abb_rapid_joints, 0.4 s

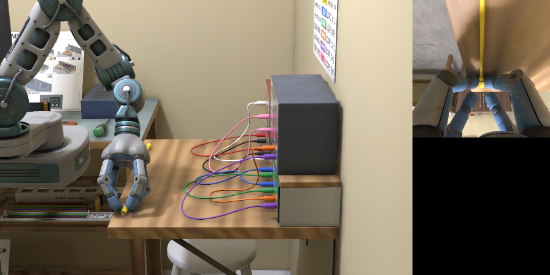R joints 98 -117 26 131 41 30 46, 324 -271 24, 0 -60 -80, 70 -57 43, 24, tips 0 -19 156, 20 0 156, 0 23 158, -23 0 158. Torso joints 552. Base. Camera 567 -1697 604, -4 96 -29, 100 3 -2
MoveAbsJ [97.5,-117.2,25.7,130.8,41.0,30.2,45.7], vmax, fine, tool0;
g_MoveTo 23.7;
Set_thumb [0.0,-19.4,156.0];
Set_index [20.1,0.0,155.7];
Set_middle [0.0,23.3,157.7];
Set_ring [-23.3,0.0,157.6];
Set_torso [551.6];
Set_base [0.0,0.0,0.0];

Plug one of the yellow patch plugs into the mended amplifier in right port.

MoveAbsJ [97.5,-117.0,26.3,130.8,40.7,29.6,45.8], vmax, fine, tool0;
g_MoveTo 6.0;
Set_thumb [0.0,-10.2,152.8];
Set_index [6.5,0.0,150.2];
Set_middle [0.0,4.6,149.7];
Set_ring [-5.7,0.0,149.6];
